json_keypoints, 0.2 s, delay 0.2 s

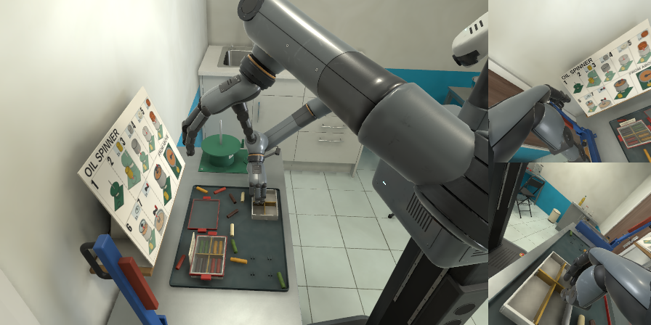R 352 -413 46, 3 15 -99, 16 98 15, 13, tips 16 32 123, 25 62 124, 6 61 125, -13 40 66. L 534 -76 538, 0 0 -100, -100 0 0, 96, tips 17 13 122, 29 -106 123, 6 -107 125, -18 -107 121. Camera 592 439 859, -16 -79 -59, -98 18 3
{"right": {"points": [349.2, -431.1, 164.9, 349.7, -429.5, 43.8, 355.0, -397.1, 48.8], "thumb": [16.2, 31.9, 123.1], "index": [24.9, 61.9, 124.4], "middle": [5.6, 61.3, 124.5], "ring": [-13.1, 40.1, 66.3]}, "left": {"points": [534.2, -75.6, 657.6, 476.2, -75.7, 537.6, 592.2, -75.6, 537.6], "thumb": [16.9, 12.6, 122.0], "index": [29.1, -106.0, 123.5], "middle": [5.6, -106.9, 124.6], "ring": [-18.0, -107.0, 121.0]}}

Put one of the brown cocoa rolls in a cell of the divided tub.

{"right": {"points": [349.2, -431.0, 167.2, 349.6, -429.6, 46.0, 355.1, -396.3, 51.2], "thumb": [16.2, 30.9, 124.1], "index": [25.3, 62.7, 124.7], "middle": [5.6, 61.4, 124.5], "ring": [-13.3, 40.2, 66.1]}, "left": {"points": [534.0, -75.6, 657.6, 476.1, -75.6, 537.6, 592.1, -75.6, 537.6]}}
